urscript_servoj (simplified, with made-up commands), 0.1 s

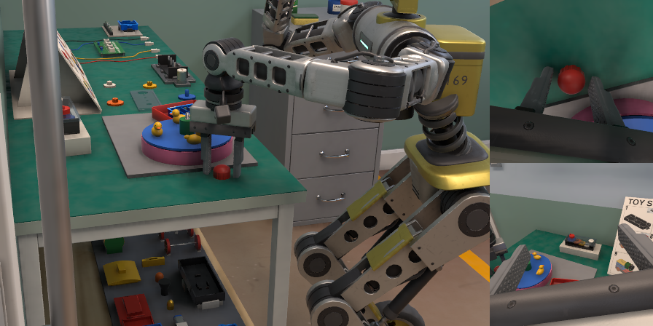R joints 58 41 -15 138 -122 72 19, 420 -109 300, 77 64 -7, 63 -74 22, 110. L joints 105 62 -101 108 -83 89 120, 421 283 15, 0 0 -100, 96 -27 0, 45. Torso joints 234. Base. Camera 458 1466 514, -6 -92 -38, -100 5 3
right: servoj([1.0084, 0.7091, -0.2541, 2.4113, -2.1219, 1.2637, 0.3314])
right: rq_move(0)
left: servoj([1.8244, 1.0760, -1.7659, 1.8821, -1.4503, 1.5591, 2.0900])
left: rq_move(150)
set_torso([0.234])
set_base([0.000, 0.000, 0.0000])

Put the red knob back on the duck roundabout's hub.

left: rq_move(255)
